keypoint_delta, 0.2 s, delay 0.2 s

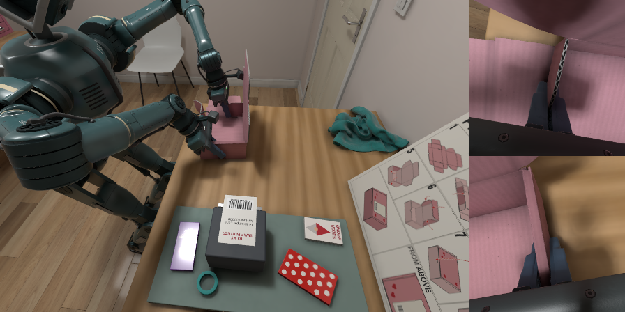R -51 511 479, 58 82 0, 2 -1 -100, 9. L -34 520 694, 23 97 -2, -8 0 -100, 2. Base. Camera 539, -1 74 67, 100 2 0

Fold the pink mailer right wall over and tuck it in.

R501519500498501496498501505 L501506499495501504494501495 B500500500
